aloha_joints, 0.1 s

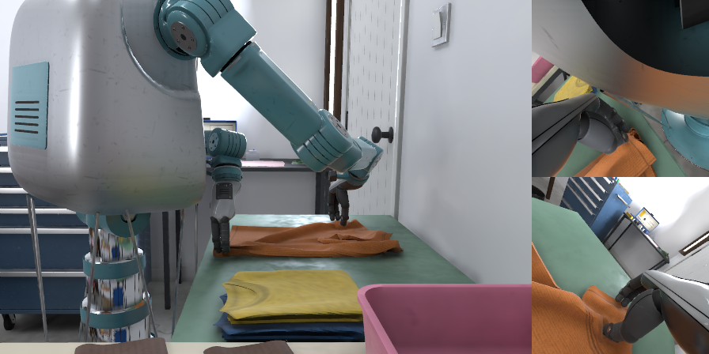R joints 43 27 -39 64 72 -56 -52, 557 -194 803, 4 4 -100, 52 85 5, 43, tips 15 18 125, 21 76 126, 4 76 125. L joints 48 -12 -97 88 56 -71 -33, 159 -165 808, 15 14 -98, 66 73 20, 0, tips 13 -44 122, 21 -55 124, 5 -54 125. Torso joints 347. Base. Camera -451 -872 1097, 72 68 -15, 69 -73 1
[0.831, -0.206, -1.689, 1.530, 0.976, -1.231, -0.575, 0.00, 0.013, -0.044, 0.122, 0.021, -0.055, 0.124, 0.005, -0.054, 0.125, 0.746, 0.474, -0.677, 1.114, 1.249, -0.974, -0.905, 0.45, 0.015, 0.018, 0.125, 0.021, 0.076, 0.126, 0.004, 0.076, 0.125, 0.347, 0.000, 0.000, 0.000]

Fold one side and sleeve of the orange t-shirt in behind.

[0.831, -0.206, -1.689, 1.531, 0.975, -1.231, -0.575, 0.00, 0.019, -0.073, 0.106, 0.020, -0.033, 0.113, 0.005, -0.044, 0.119, 0.751, 0.487, -0.680, 1.148, 1.232, -0.991, -0.859, 0.46, 0.015, 0.017, 0.125, 0.021, 0.076, 0.126, 0.004, 0.076, 0.125, 0.347, 0.000, 0.000, 0.000]
